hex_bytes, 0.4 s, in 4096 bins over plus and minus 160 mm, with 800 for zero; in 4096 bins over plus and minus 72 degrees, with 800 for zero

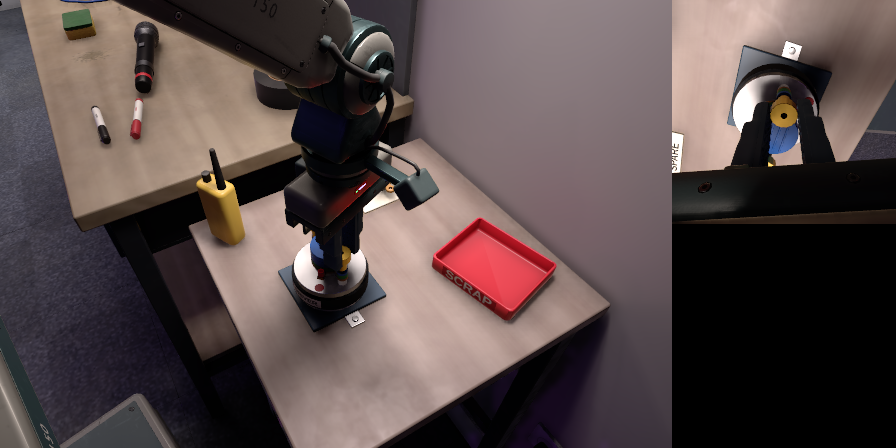R -4 408 347, 0 100 0, -63 0 -78, 20. Base. Camera 511, -2 73 69, 100 2 0

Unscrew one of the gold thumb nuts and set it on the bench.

7FC7FE7F280680040DFFF800800800
